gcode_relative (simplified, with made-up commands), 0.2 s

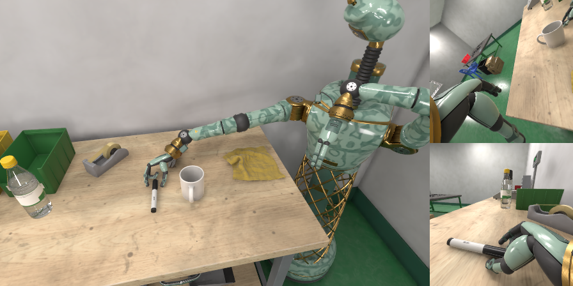R 568 -491 833, 62 36 -70, 58 -81 9, 24, tips 14 14 105, 13 65 105, 5 36 63. L 325 -29 1016, 0 0 -100, -100 0 0, 81, tips 13 10 103, 18 -89 104, 3 -89 105. Camera 963 16 1495, -66 -43 -62, -55 84 1

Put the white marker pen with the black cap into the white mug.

T1 G91 G1 X0.0 Y0.1 Z0.0 A0.0 B0.0 C0.0 S21.8
T1 M100 (thumb) 0.2 3.6 0.5
T1 M100 (index) 0.3 -1.9 -0.1
T2 G91 G1 X0.2 Y0.3 Z-0.1
